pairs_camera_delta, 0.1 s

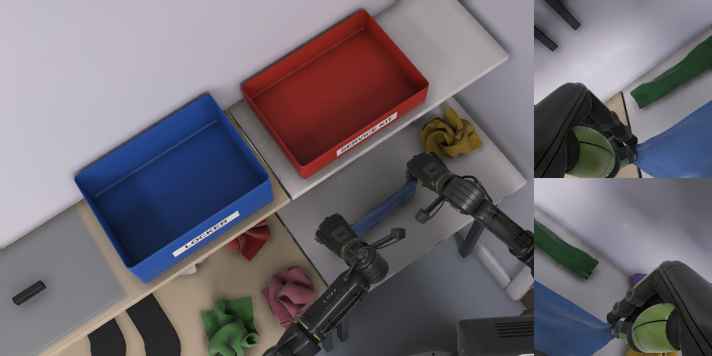R 366 -1 1883, -3 17 98, -56 -82 13, 0, tips 13 42 125, 23 51 126, 2 50 126, -13 47 122, -28 49 109. L 169 135 1850, -4 19 98, 58 81 -14, 0, tips 14 -38 125, 21 -50 126, 4 -48 125, -13 -47 122, -27 -49 109. Base. Camera 1932, -10 -37 -92

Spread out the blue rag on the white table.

R: position x=+1 y=+0 z=-13 rotation rx=+1.7 ry=-0.8 rz=+0.7 grip=+1 thumb thumb_x=+5 thumb_y=+30 thumb_z=-14 index index_x=-4 index_y=-17 index_z=-8 middle middle_x=+2 middle_y=-9 middle_z=-5 ring ring_x=+0 ring_y=+0 ring_z=+0 little little_x=+0 little_y=+0 little_z=+0 | L: position x=+1 y=-3 z=-12 rotation rx=+2.2 ry=-1.0 rz=+0.7 thumb thumb_x=+5 thumb_y=-31 thumb_z=-15 index index_x=-1 index_y=+18 index_z=-8 middle middle_x=+1 middle_y=+7 middle_z=-4 ring ring_x=+0 ring_y=+0 ring_z=+0 little little_x=+0 little_y=+0 little_z=+0 | base forward=+0 left=+0 turn_left=+0.0
